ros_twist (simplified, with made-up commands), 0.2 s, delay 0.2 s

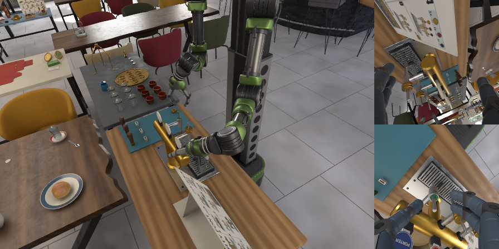R 387 0 270, 5 12 -99, -67 74 6, 42, tips 0 -30 145, 12 29 146, -12 29 146. L 583 359 293, 7 -54 -84, 83 -44 35, 126, tips 0 75 146, 12 -74 147, -12 -74 147. Base. Camera 893 893 1003, -39 -65 -66, -82 57 -8

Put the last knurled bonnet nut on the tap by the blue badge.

right_twist: {linear: {x: -0.072, y: -0.192, z: -0.100}, angular: {x: -0.02, y: 0.08, z: -0.56}}
right_gripper: {position: 0.042}
right_thumb: {thumb_x: 0.000, thumb_y: 0.000, thumb_z: 0.000}
right_index: {index_x: 0.000, index_y: 0.000, index_z: 0.000}
right_middle: {middle_x: 0.000, middle_y: 0.000, middle_z: 0.000}
left_twist: {linear: {x: 0.000, y: 0.000, z: 0.000}, angular: {x: 0.00, y: 0.00, z: 0.00}}
left_gripper: {position: 0.126}
left_thumb: {thumb_x: 0.000, thumb_y: 0.000, thumb_z: 0.000}
left_index: {index_x: 0.000, index_y: 0.000, index_z: 0.000}
left_middle: {middle_x: 0.000, middle_y: 0.000, middle_z: 0.000}
cmd_vel: {linear: {x: 0.000, y: 0.000}, angular: {z: 0.00}}
